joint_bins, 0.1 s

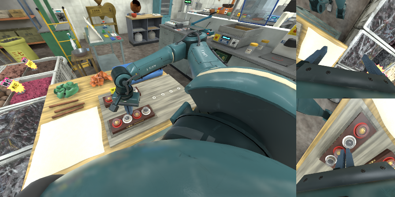R joints 95 57 -107 127 -95 78 -57, 353 -209 99, 0 0 -100, 80 60 0, 5. L joints -25 128 35 128 120 -73 53, 337 246 246, 0 0 -100, 0 100 0, 110. Torso joints 385. Base. Head -47 47. Camera 84 -58 513, 46 -50 -73, -73 -68 0

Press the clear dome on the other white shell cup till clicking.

132 123 121 126 128 123 130 17 129 128 129 127 129 127 127 255 126 128 128 128 128 128
